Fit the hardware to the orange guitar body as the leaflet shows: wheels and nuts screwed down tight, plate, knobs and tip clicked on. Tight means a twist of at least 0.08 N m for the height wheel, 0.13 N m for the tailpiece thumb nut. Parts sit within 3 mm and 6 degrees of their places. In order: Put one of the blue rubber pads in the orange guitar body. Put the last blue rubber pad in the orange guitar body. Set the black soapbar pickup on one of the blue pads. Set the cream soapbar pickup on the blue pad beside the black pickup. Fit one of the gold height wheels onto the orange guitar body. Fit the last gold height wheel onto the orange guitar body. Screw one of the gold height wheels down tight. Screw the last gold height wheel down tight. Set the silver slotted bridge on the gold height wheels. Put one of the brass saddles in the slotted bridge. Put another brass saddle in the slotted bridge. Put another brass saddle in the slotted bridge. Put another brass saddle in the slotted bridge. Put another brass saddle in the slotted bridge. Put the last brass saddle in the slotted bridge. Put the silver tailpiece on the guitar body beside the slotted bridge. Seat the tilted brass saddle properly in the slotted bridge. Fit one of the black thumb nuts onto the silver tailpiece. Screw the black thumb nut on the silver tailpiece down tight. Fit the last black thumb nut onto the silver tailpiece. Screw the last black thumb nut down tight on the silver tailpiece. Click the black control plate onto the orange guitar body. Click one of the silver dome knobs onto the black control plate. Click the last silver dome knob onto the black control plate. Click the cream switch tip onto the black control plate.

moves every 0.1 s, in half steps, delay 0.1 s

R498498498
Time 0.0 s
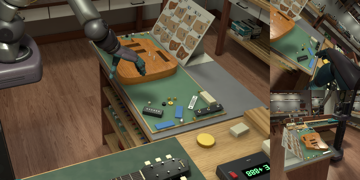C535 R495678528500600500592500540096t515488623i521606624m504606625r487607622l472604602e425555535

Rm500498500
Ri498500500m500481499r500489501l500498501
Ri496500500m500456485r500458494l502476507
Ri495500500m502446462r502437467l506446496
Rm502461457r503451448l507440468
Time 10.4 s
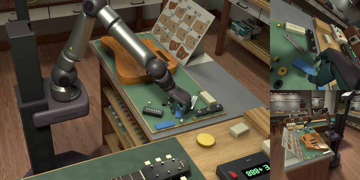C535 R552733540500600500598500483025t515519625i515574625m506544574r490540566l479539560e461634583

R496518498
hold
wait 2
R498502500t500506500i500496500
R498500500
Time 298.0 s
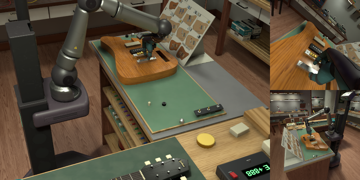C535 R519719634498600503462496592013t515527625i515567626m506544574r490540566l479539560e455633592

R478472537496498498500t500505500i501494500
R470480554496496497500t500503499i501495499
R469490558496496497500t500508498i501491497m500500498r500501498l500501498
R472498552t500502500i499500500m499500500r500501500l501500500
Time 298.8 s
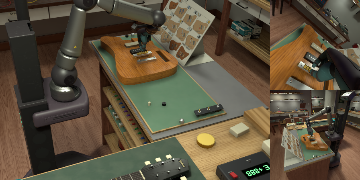C535 R512715646499600500460500592000t515536624i516558626m506544574r490540566l479539560e451632594

hold
R498506498500500498500t500505500i501496500
R498512498i500496500
R498516498t499505500i500495500
R500514498i500496500
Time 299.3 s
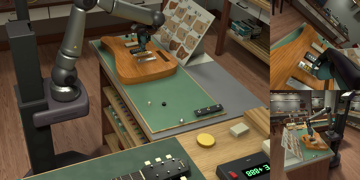C535 R512716646500600500460500592000t515540625i516555626m506544574r490540566l478539560e451631594

R500510498t500505498i501495498m500500499r500500499l500500499
R500506498t501511496i502490496m500500497r500500497l501500497
R500504498t501513495i502487495
Rt501512496i502488496m500500497r500500497l501501497
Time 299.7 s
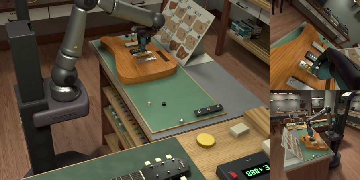C535 R512718646500600500460500592000t515542624i517552625m506544572r490540564l479539558e451632594

Rm500500497r500500497
R498502498m500500497r500500497l500500498
R496502497m500500497r500500497l500500498
R495502495m500500497r500500497l500500498
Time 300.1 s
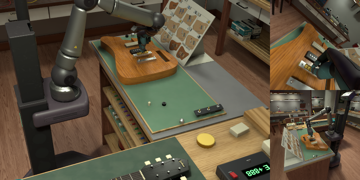C535 R512718646500600500460500592000t515542624i517552626m506544569r490540561l479540555e451632594

R497502494m500500497l500501498
R501502494m500500497r500501498l500501498
R502502496m500500497l500501498
R502502498m500501498r499501498
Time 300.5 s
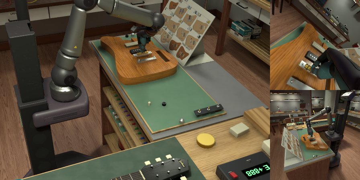C535 R512718646500600500460500592000t514543624i517552626m506544565r490541558l479541552e451632594

R500502498m500501498r499501499l500501499
R498500498
R498494496r500502499
R498488496
R498482496
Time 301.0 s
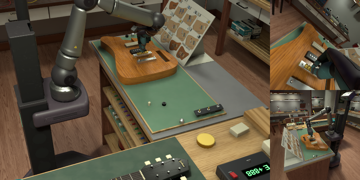C535 R512718646500600500460500592000t514543624i517552626m506545562r490542556l478542551e451632594

R498480498
R498484498
hold
R500496498
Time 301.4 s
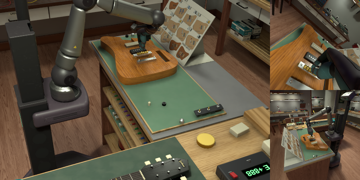C535 R512715646500600500460500592000t514543624i517552626m506545562r490543556l478542551e450631593

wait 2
Rt501504499i501495498
R498500498498500498500t501502499i501498499m500500501
R496502502492500497500t500495500i499504500m500499505r500498503l500500502
R497506504485500494500t500489500i498511500m500501507r500499505l501497505
